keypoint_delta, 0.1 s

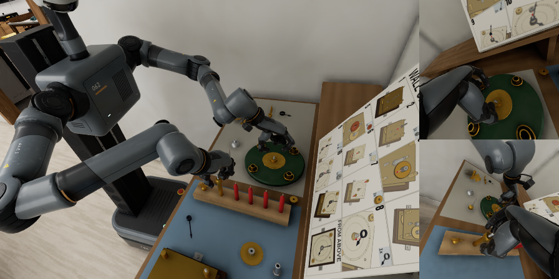R -50 518 411, -1 100 0, 74 1 68, 36, tips 17 21 123, 26 73 124, 6 73 124, -13 40 67. L 148 564 544, 1 99 -15, -100 0 -6, 21, tips 17 -21 108, 26 -72 109, 6 -44 75, -13 -40 67. Base. Camera 629, -9 66 75, 99 14 0

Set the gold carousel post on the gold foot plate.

R500500500506500506494500494t500505500i500496500m500496500r500500500 L500500500t500500500i500500500m500500499r500500500
